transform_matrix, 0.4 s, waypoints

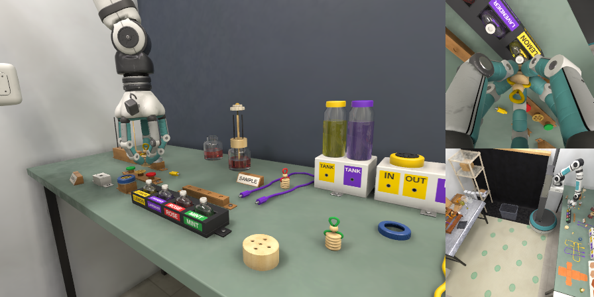R 351 -228 115, -1 0 -100, 5 100 0, 18, tips 0 -17 146, 16 -4 145, 10 14 146, -10 14 145, -16 -5 145. Base. Camera 50 -743 249, 72 66 -21, 66 -75 -5
matrix: -0.999 0.047 -0.007 0.351 0.047 0.999 -0.002 -0.228 0.007 -0.003 -1.000 0.115; gripper: 0.018; thumb: 0.000 -0.017 0.146; index: 0.016 -0.004 0.145; middle: 0.010 0.014 0.146; ring: -0.010 0.014 0.145; little: -0.016 -0.005 0.145
base: 0.000 0.000 0.000

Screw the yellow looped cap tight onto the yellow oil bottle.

matrix: -0.999 0.038 0.000 0.354 0.038 0.999 -0.002 -0.226 0.000 -0.002 -1.000 0.115; gripper: 0.003; thumb: 0.000 -0.007 0.141; index: 0.004 -0.002 0.138; middle: 0.002 0.004 0.139; ring: -0.003 0.003 0.138; little: -0.003 -0.002 0.138
